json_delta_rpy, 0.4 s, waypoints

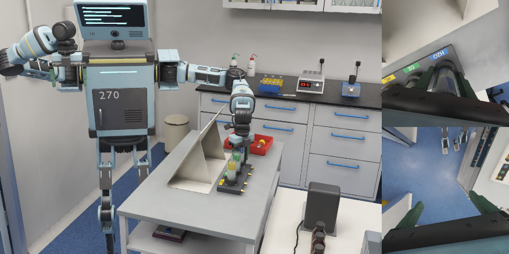R 389 -187 431, 0 0 -100, 0 100 0, 110. L 414 533 66, 0 0 -100, -40 92 0, 55. Base. Camera 1978 63 840, -92 14 -36, 15 99 1

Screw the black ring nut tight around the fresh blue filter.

{"right": {"position": {"x": -0.2, "y": -0.1, "z": 0.7}, "rotation": {"roll": -0.3, "pitch": -0.3, "yaw": 0.0}}, "left": {"position": {"x": -1.2, "y": -0.2, "z": -0.4}, "rotation": {"roll": 0.0, "pitch": 0.5, "yaw": -0.7}, "grip": 0.60}, "base": {"forward": -0.6, "left": 0.2, "turn_left": 0.0}}
